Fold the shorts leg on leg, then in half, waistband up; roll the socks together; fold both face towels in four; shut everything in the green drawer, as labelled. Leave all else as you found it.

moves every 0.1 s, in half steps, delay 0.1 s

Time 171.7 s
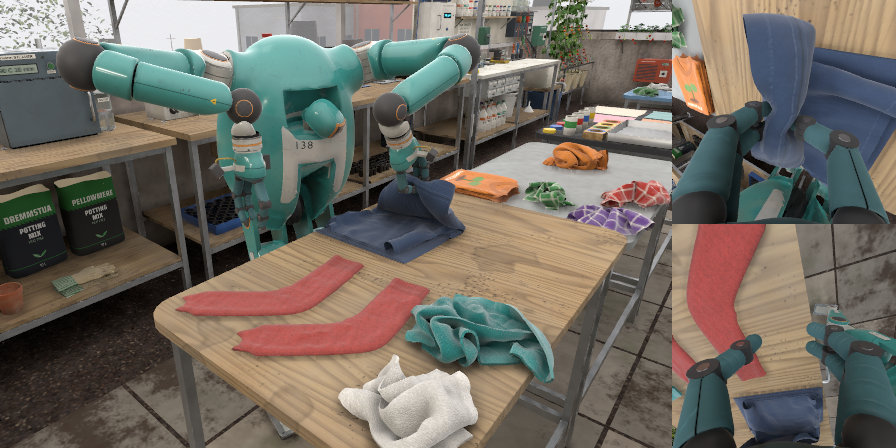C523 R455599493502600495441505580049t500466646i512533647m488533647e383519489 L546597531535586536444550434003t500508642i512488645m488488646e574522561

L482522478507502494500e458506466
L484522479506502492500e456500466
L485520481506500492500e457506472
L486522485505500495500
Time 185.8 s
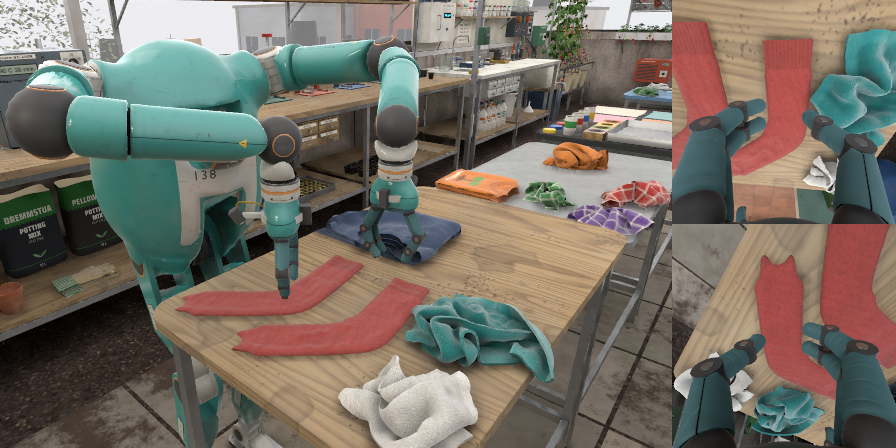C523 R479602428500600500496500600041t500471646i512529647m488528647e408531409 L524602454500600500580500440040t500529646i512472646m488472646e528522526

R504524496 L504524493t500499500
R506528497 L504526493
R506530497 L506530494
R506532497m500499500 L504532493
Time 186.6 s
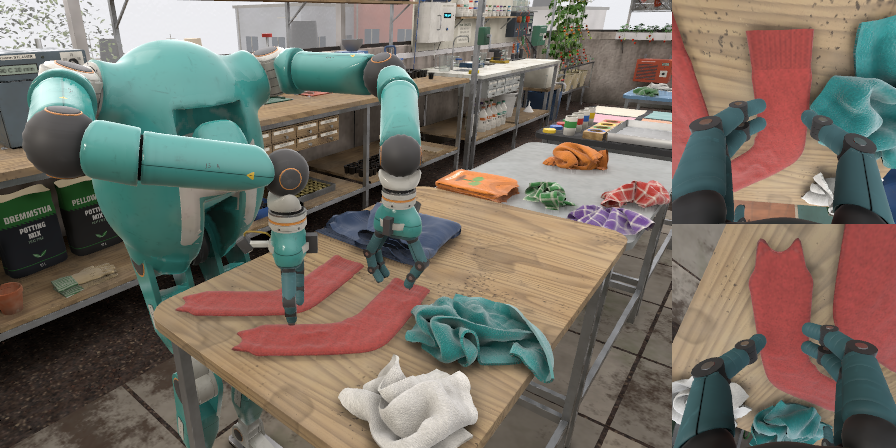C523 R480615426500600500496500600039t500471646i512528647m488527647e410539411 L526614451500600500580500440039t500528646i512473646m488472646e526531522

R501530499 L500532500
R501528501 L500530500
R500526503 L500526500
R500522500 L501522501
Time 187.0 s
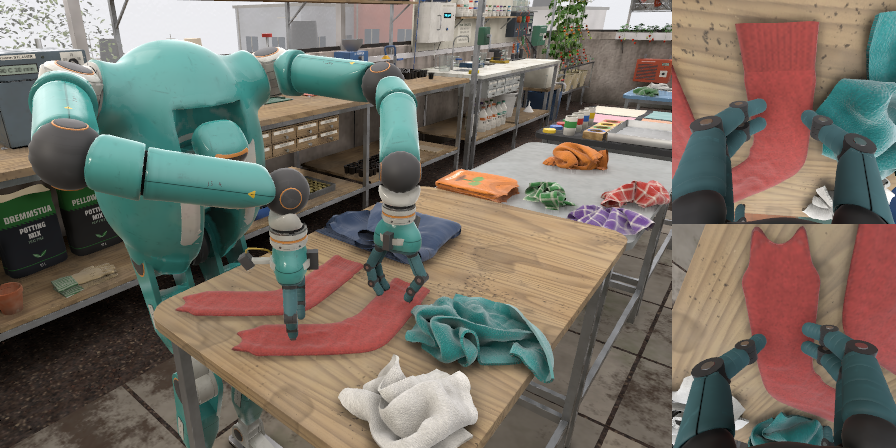C523 R481622427500600500496500600039t500471646i512528647m488527647e411543412 L526621451500600500580500440039t500528646i512473646m488472646e526535521

R499518499 L501518501
R500516500 L500516500
R500512500 L499512499
R500508500 L500510500
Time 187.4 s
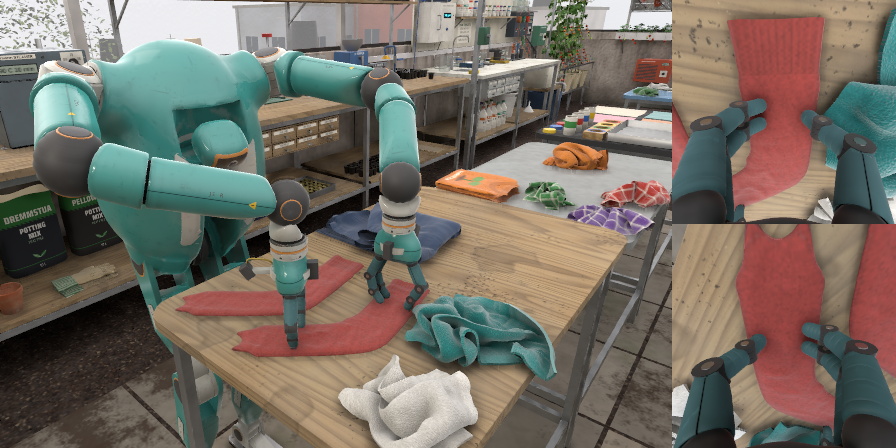C523 R481625426500600500496500600039t500471646i512528647m488527647e411545412 L526625451500600500580500440038t500528646i512473646m488472646e525537520

R500506500
hold
Li500499501m500500501
Rm500501500
hold
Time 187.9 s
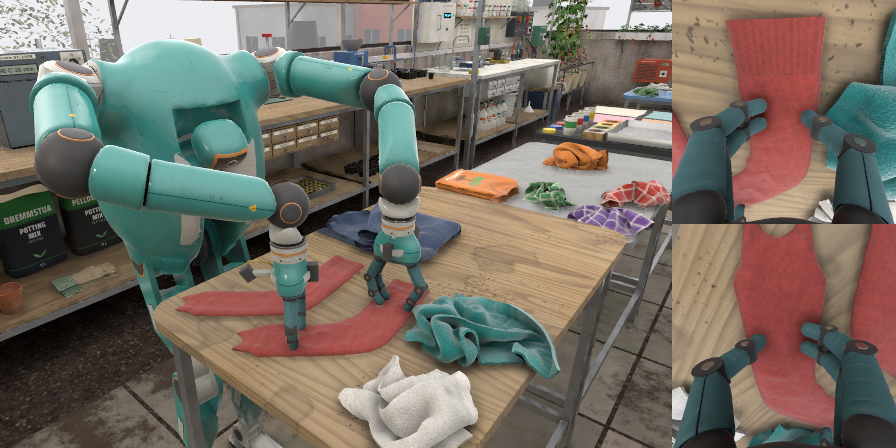C523 R481626427500600501496499600038t500471646i512527646m488526646e411545412 L526625451500600500580500440038t500528645i512473646m488473646e525537520

Lt500501500
Lm500500501
Rt500503499i500499500m500499500 Lt500498499i500501500m500501500
Rt500510498i500494499m500494499 L500506500t500491498i500506499m500506499
Rt500517495i500488497m500488497 L500504500t500483495i500512497m500512497
Rt500524491i500481495m500482495 Lt500476491i500518495m500518495
Rm500484496 Lt500481492i500516495m500516495
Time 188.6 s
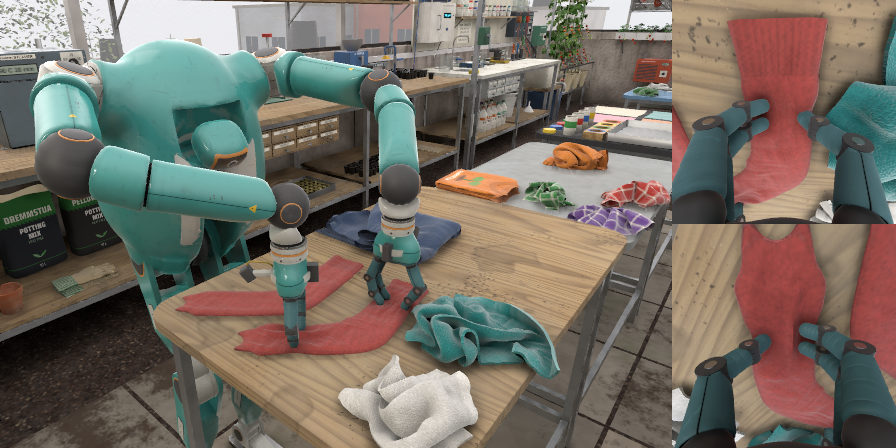C523 R481626427500600501496499600019t500483643i512520644m488519645e411546412 L526626451499600500580501440020t500517642i512481644m488480645e525538520

Rt500508498i500491499m500491499 Lt500491497i500509498m500510498
Rt500498503i500499501m500498501 Lt500501503i500502501m500502501
Rt500496504i500501502m500501502 Lt500504504i500499502m500499502
Rt500494504i500503502m500503502 Lt500506504i500497502m500497502
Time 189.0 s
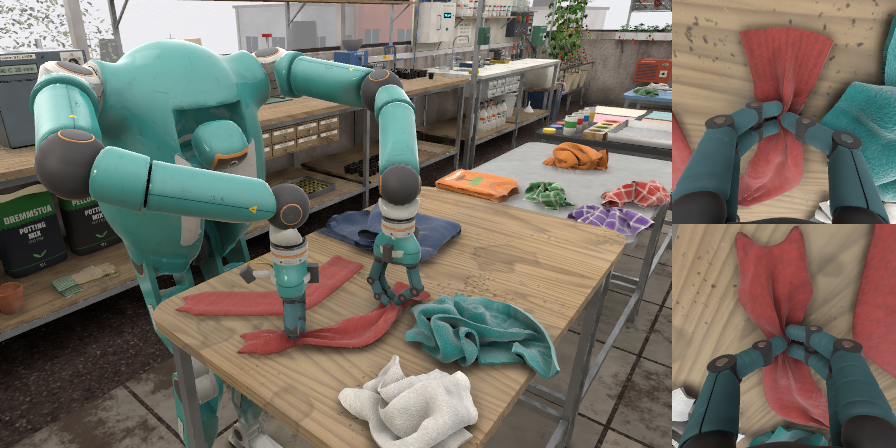C523 R481626426500600500496500600000t500493640i512510643m488510643e411545412 L526625451500600500580500440000t500507640i512490643m488489643e525537520

Rt500490503i500507502m500507502 Lt500510504i500493503m500494503
Rt500488503i500509502m500509502 L500502500t500512504i500490503m500491503
Rt500489503i500509502m500509502 Lt500510503m500492502
Rt500492502i500507502m500508502 Lt500508502i500493502m500492502
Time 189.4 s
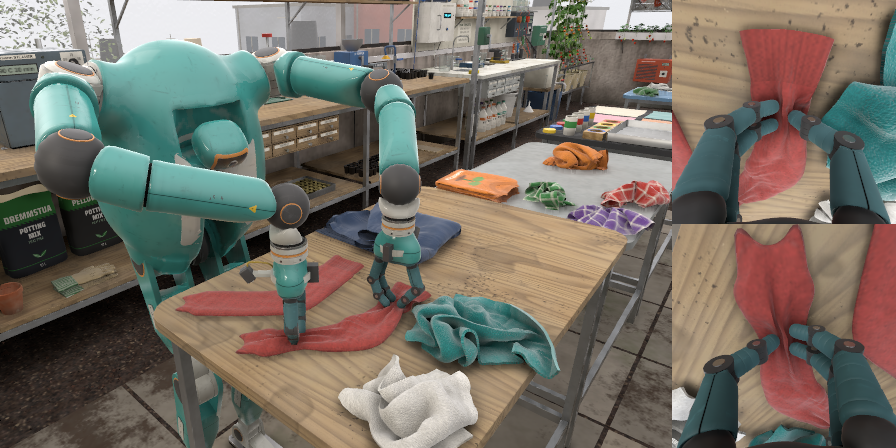C523 R481626426500600500496500600017t500483644i512516645m488516646e411545412 L526625451500600499580500440016t500517644i512484646m488484646e525537520

Rt500497501i500504501m500503501 Lt500504501i500497501m500496501
Rt500503500i500498500m500498500 Lt500502501i500498501
Rt500509497i500494498m500493498 Lt500496499i500502499m500502499
Rt500514495i500490497m500489497 Lt500491498i500506499m500506499
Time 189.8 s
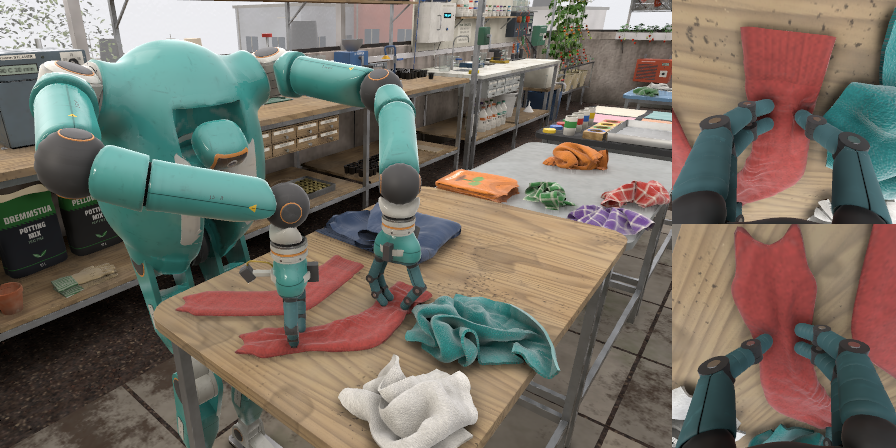C523 R481626426500600500496500600022t500480645i512519646m488518646e411545412 L526625451500600499580500440023t500521645i512481646m488481646e525537520

Rt500514494i500489496m500488496 Lt500487495i500509497m500509497
Rt500512495i500490497m500490497 Lt500482492i500514495m500514495
Rt500509497i500492498m500492497 Lt500482492i500515495m500515495
Ri500494499 Lt500488495
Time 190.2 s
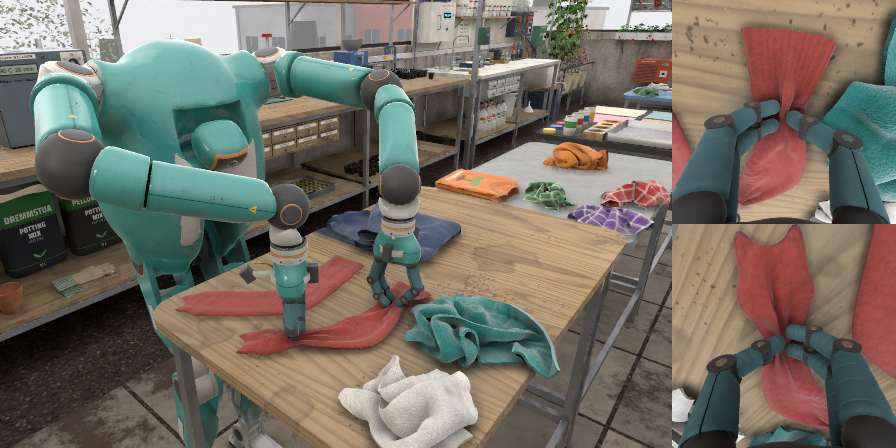C523 R481626426500600500496500600000t500494640i512508643m488508643e411545412 L526626451500600500580500440000t500506640i512491643m488491643e525537520

Rt500507498i500493499m500492498 Lt500490496i500509497m500511497
Rt500510496i500491497m500490497 L500502500t500489495i500510496
R500502500t500512495i500489496m500488496 Lt500488494i500511495m500512495
Rt500514493i500488495m500487494 Lt500486493i500512495m500513494
R500504500t500514493i500487495m500486494 Li500513495
Rt500515492i500487494m500485493 L500504500
Lt500485492m500514494
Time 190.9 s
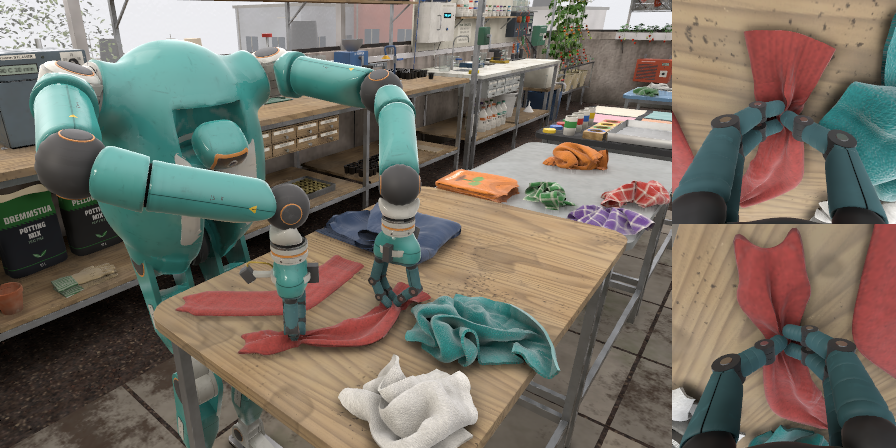C523 R481626427500600500496500600000t500495642i512506644m488507645e411545412 L526626451500600500580500440000t500505642i512493645m488493645e525538520

Rt500516491i500486493m500485493 Li500513494
hold
Li500514494
Lm500515494
hold
Lt500484491
Li500514493m500515493
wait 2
R500498500e503490500 L500500500
R500492500 L500494500
R500486500 L500488500
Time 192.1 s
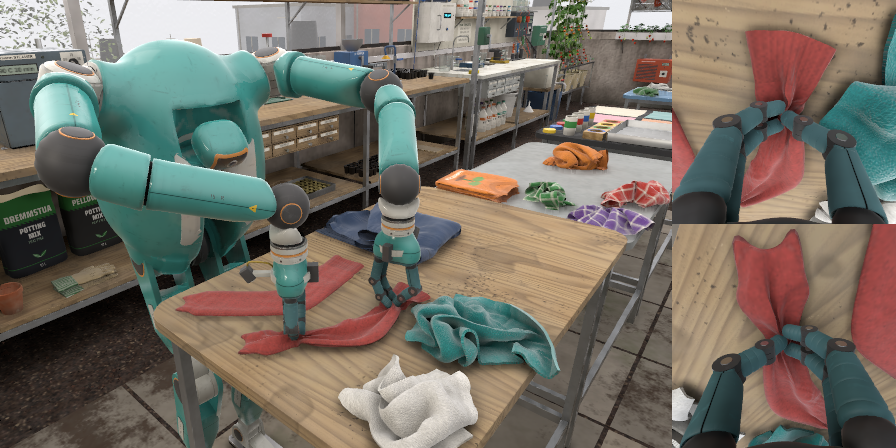C523 R481626427500600500496500600000t500495642i512506644m488507645e412544412 L526625451500600500580500440000t500505642i512493645m488493645e525537520

R497482500 L500482500
R497478500 L499478501
R499474501 L497478503
R497472503 L497476503
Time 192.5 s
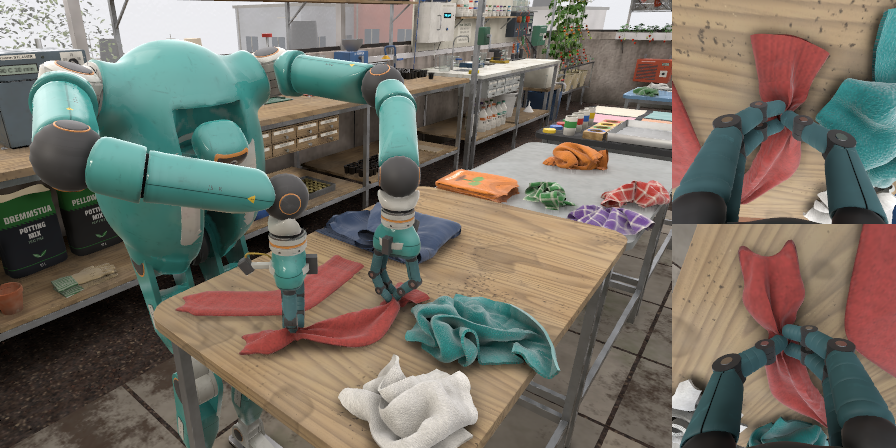C523 R480621427500600500496500600000t500495642i512506644m488507645e411541411 L526621451500600500580500440000t500505642i512493645m488493645e526534521

R496474504 L496474504
R493476507 L493474507
R490476510 L491476508
R486476511 L489478511
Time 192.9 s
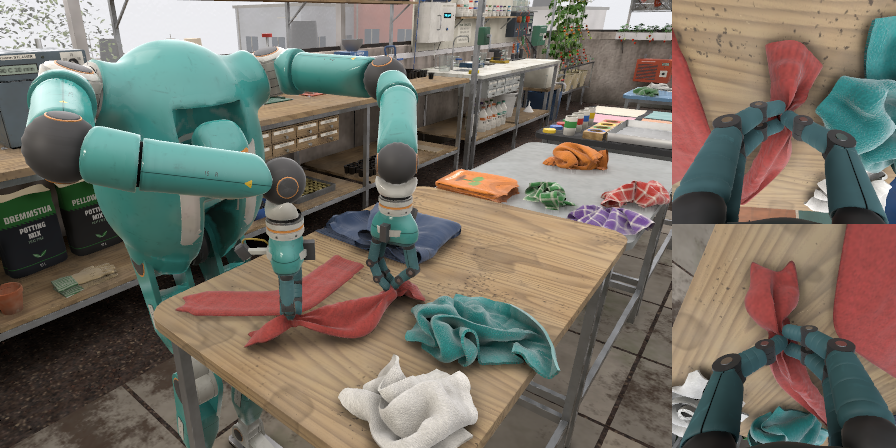C523 R479615428500600500496500600000t500495642i512506644m488507645e409538410 L524615453500600500580500440000t500505642i512493645m488493645e527530523

R482478515 L482478515
R476480521 L477480520
R473482524 L476482521
R473486524 L474486523
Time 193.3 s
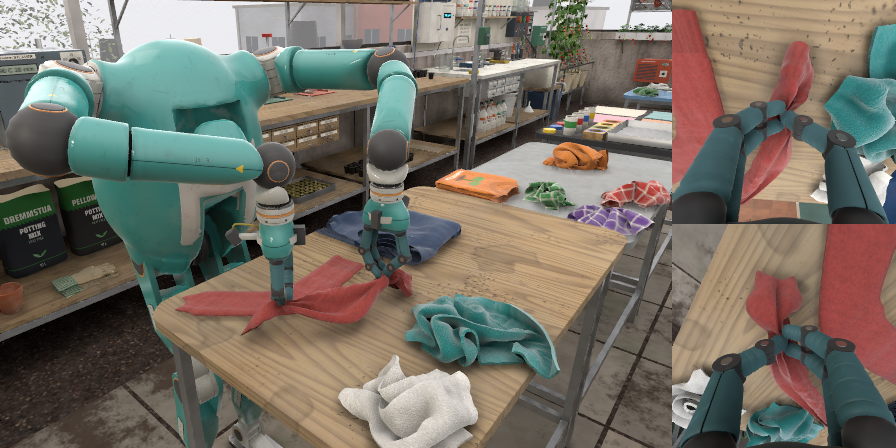C523 R474610433500600500496500600000t500495642i512506644m488507645e406535408 L520610457500600499580500440000t500505642i512493645m488493645e529525527

R473488524 L474488523
R474492523 L476492521
R476494521 L477494520
R479498518 L482496515
